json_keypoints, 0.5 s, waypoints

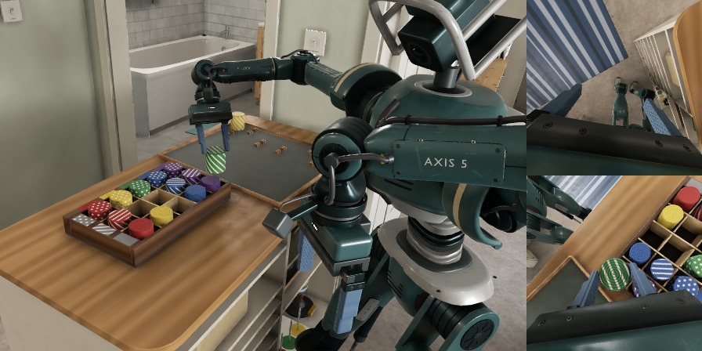R 366 -422 159, -4 52 -85, 100 7 -1, 54. L 370 259 252, 0 0 -100, 0 -100 0, 110. Base. Camera 609 661 659, -30 -84 -46, -95 31 6
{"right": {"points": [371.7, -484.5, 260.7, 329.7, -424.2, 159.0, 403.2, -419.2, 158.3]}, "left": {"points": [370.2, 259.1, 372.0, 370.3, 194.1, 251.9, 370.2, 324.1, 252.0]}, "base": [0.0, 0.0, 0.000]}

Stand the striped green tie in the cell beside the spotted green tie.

{"right": {"points": [521.4, -440.6, 249.0, 489.9, -376.4, 146.7, 558.5, -379.6, 146.6]}, "left": {"points": [370.1, 259.2, 372.0, 370.2, 194.2, 252.0, 370.1, 324.2, 252.0]}, "base": [0.0, 0.1, 0.000]}
